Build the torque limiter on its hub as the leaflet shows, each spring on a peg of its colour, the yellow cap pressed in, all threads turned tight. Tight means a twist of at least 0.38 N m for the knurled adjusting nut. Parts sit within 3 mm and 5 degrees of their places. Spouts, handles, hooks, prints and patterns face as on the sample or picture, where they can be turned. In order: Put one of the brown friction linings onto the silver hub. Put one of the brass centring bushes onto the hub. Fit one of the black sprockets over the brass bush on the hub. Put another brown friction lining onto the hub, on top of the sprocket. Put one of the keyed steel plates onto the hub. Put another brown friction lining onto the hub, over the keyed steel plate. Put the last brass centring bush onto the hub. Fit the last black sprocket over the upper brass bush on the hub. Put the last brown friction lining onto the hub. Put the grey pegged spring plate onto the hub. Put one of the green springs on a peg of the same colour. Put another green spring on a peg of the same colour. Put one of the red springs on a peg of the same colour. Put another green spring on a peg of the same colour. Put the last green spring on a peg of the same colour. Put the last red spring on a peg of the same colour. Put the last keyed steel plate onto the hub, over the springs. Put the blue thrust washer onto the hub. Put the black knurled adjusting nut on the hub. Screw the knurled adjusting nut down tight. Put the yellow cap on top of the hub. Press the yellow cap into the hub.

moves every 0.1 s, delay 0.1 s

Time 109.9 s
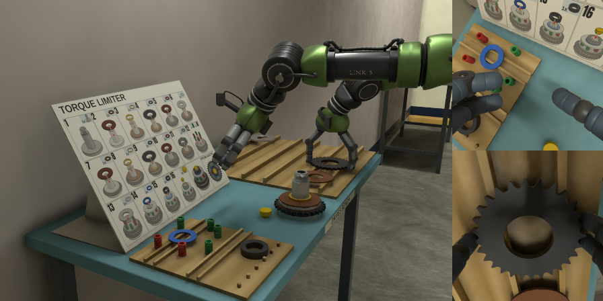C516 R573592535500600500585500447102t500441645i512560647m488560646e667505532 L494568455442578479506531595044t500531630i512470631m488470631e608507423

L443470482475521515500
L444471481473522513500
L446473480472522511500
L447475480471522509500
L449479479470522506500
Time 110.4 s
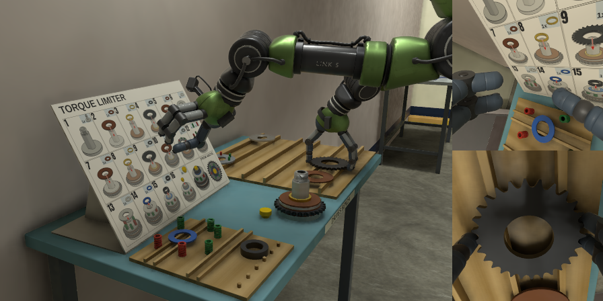C516 R572592535500600500585500447102t500441645i512560647m488560646e667505532 L470555448420556476524565572044t500531630i512470631m488470631e596510428

R501498500 L452483479470522504500
R501492500 L456488478470523501500
R500486498 L459492477470523498500
R496480489 L463498476470523495500
R491478477 L466502475471522492500
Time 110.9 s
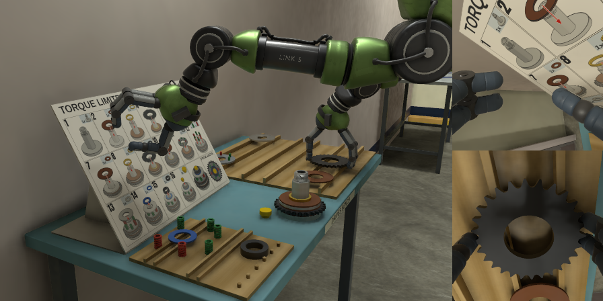C516 R572589535500600500585500447102t500441645i512560647m488560646e668504532 L450550440411543483537588529044t500531630i512470631m488470631e580511432

R484476463 L471508474472522489500
R479478451 L475512473474522487500
R474479441 L481517471475522484500
R471480433 L485519470477521482500
R470480430 L491522469479521480500
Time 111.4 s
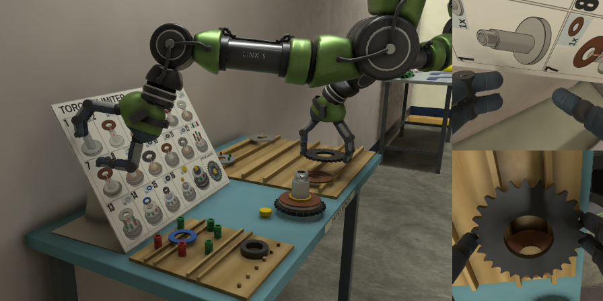C516 R564581518500600500585500447102t500441645i512560647m488560646e660507539 L439554430415552493553583480044t500531630i512470631m488470631e564510433

R470480428 L496523469481520478500
R470480428 L501525469483519477500
R470480428 L505525469485518476500
R471481431 L510524470487517475500
R473482436 L513523471489516475500
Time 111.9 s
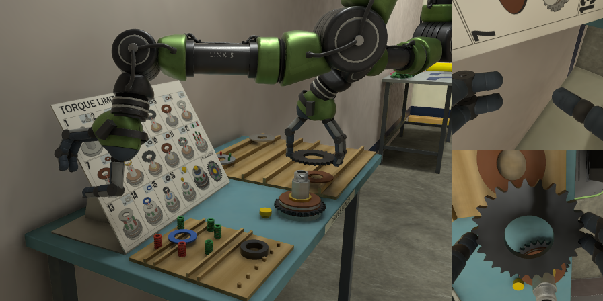C516 R550573489500600501585500447102t500441645i512560647m488560646e637511532 L437565417434575498563554444044t500531630i512470631m488470631e551507431

R476486444 L516521473491515475500
R480491453 L519519474493514475500
R486499466 L521516476495513476500
R491506478 L521513479496511478500
R496506489 L516508486497507484500
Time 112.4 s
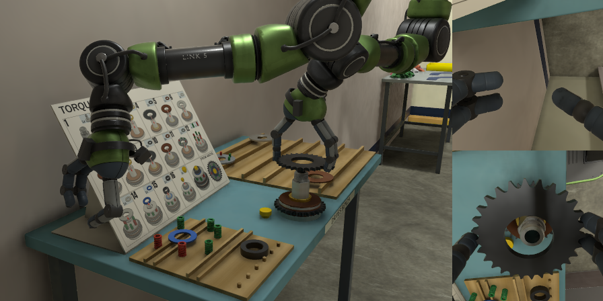C516 R541570468500600501585500447102t500441645i512560647m488560646e620510518 L444575406463593500563524426044t500531630i512470631m488470631e539502428

hold
R501500499
hold
hold
hold
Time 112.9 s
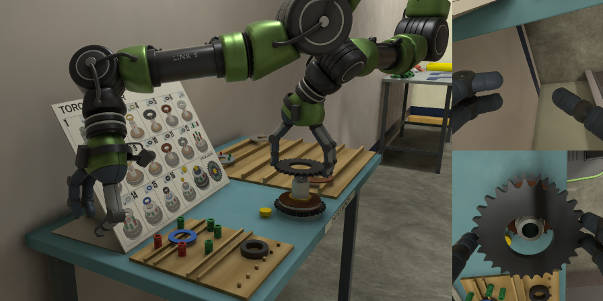C516 R540572466500600500585500447102t500441645i512560647m488560646e618509515 L447576403474596499562516423044t500531630i512470631m488470631e535500427

hold
hold
R502498501 L502498501
hold
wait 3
L508501495500503494500
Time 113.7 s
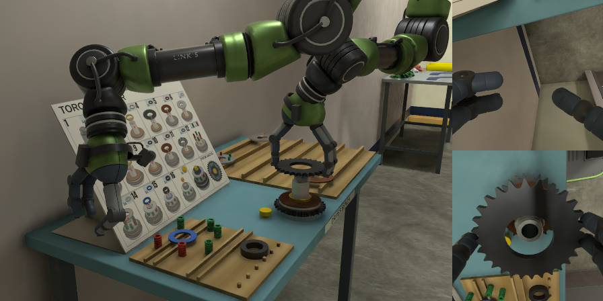C516 R540572466500600500585500447102t500441645i512560647m488560646e618509516 L447576403474596499562516423044t500531630i512470631m488470631e535500427

L514504490500506488500
L518505487500507485500
L519505487500506484500
L516503489500505486500
L514502492500504489500
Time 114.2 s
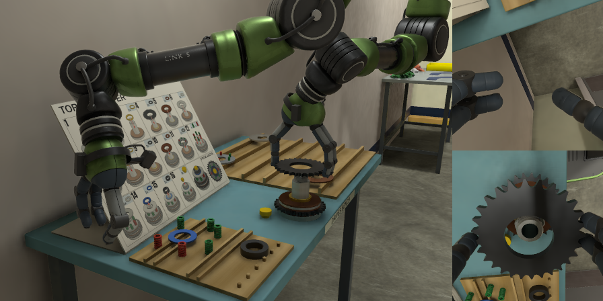C516 R540572466500600500585500447102t500441645i512560647m488560646e618509516 L453579398492600500557505418044t500531630i512470631m488470631e530497425

L511501495500503492500
L509500497500502495500
L505499498500501497500
hold
hold
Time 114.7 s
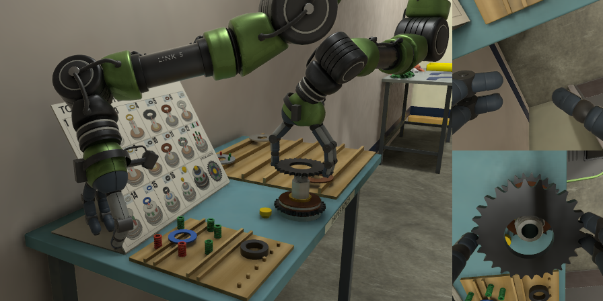C516 R540572466500600500585500447102t500441645i512560647m488560646e618509516 L456579397500600500555500416044t500531630i512470631m488470631e528495424

hold
hold
Lt500506506i500495505m500495505
Lt500520514i500481513m500481513
Lt500534516i500466516m500466516
Lt500534510i500463510m500463510
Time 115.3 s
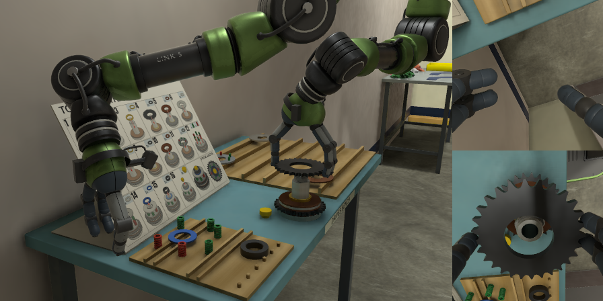C516 R540572466500600500585500447102t500441645i512560647m488560646e618509516 L456579396500600500555500416067t500543639i512459640m488459640e528495424

Lt500522504
Lt500513500i500488500m500488500
Li500496500m500496500
Lt500504499
Lt500496499i500505500m500505500
R502502500500503500500 Lt500488500i500512500m500512500
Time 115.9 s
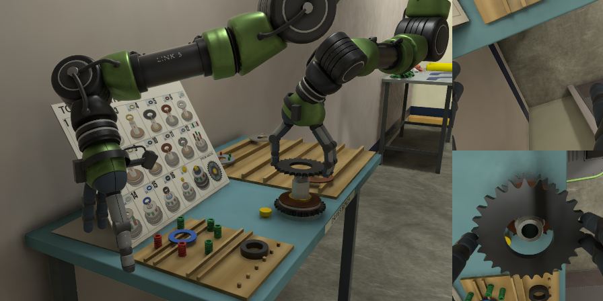C516 R540572466500600500585500447102t500441645i512560647m488560646e618509516 L456579396500600500555500416126t500575646i512426647m488426647e528495424

R503505500500506500500
R503510500500506500500 Lt500489499i500510499m500511499
R502512500 Lt500489500i500511500m500511500
R502516501500502500500 Lt500489500i500511500m500511500
R501517501 Lt500488500i500512500m500512500
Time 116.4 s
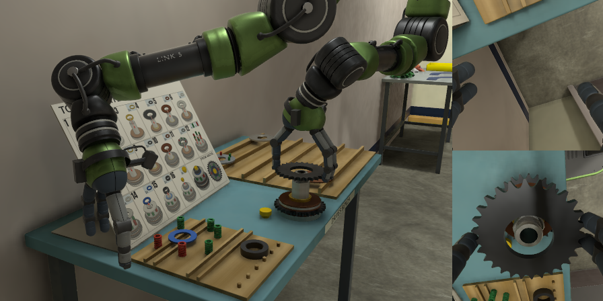C516 R540575466500600500582500442102t500441645i512560647m488560646e617509515 L456579396500600500555500416097t500557646i512443647m488444647e528495424

R502520501 Lt500489500i500511500m500512500
R501522500 Lt500489500i500511500m500512500
R502521500 Lt500489500i500512500m500512500
R501519500 Lt500488500i500512500m500512500
R501515500 Lt500488500i500512500m500512500
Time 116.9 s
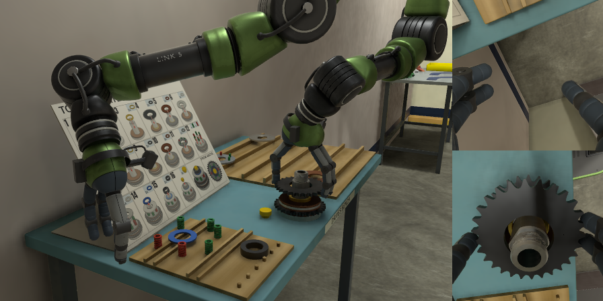C516 R540584466501600500581500442102t500441645i512560647m488560646e616508513 L456579396500600500555500416067t500543646i512458647m488459647e528495424

R501511501 Lt500488500i500512500m500512500
R502506501 Lt500488500i500512500m500512500
Lt500487500i500513500m500512500
Lt500498499i500502499m500502499
Lt500493498i500506499m500506499
